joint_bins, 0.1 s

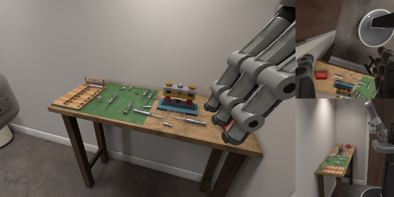R joints 44 33 -60 105 12 72 134, 58 -517 1149, 0 0 -100, 0 100 0, 152, tips 0 -92 176, 30 90 178, 0 90 178, -30 90 178. Torso joints 886. Base. Camera -92 -327 1254, 86 -2 -51, -1 -100 2

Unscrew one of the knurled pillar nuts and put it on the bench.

129 128 128 128 128 128 127 255 128 128 128 128 128 128 128 128 128 128 128 128 128 150 128 121
